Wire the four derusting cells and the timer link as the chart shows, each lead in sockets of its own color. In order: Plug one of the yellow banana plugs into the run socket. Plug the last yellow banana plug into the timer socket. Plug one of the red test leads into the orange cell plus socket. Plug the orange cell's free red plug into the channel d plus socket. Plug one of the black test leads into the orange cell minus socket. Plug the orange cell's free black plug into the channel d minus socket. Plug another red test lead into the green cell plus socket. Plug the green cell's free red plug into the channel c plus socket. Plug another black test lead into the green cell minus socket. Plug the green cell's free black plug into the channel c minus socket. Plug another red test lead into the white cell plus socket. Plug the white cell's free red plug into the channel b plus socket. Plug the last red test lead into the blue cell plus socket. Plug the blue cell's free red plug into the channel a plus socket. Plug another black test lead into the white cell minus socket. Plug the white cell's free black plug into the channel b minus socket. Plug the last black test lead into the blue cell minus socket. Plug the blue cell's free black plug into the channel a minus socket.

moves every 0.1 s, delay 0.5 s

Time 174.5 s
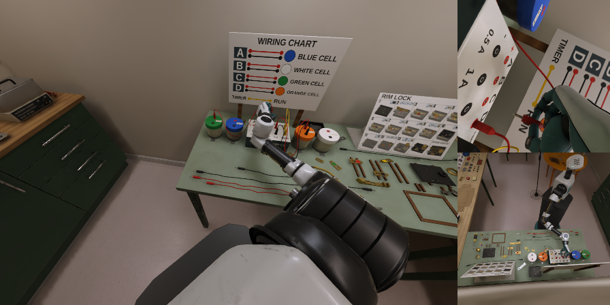C550 R558621415578528555442500582000t517536605i519556607m507545563r490543556l478542550e574611301 E462550

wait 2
R500515499500500502500
R502530499501501503500
R502534499501501503500
R500524499
R499514500
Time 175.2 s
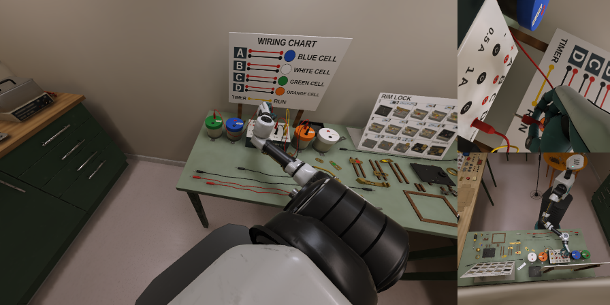C550 R559620415578528555442500582000t517536605i519556607m507545563r490543556l478542550e574610301 E462550

R499510499
R499505499
hold
hold
hold
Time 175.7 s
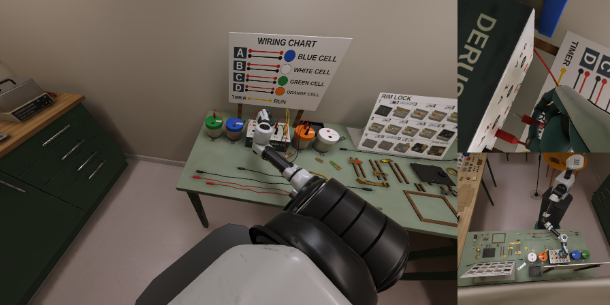C550 R559631415578530555443497582000t517536605i519556607m507545563r490543556l478542550e571614298 E462550

R500502499
R500503499
hold
R500501499
hold
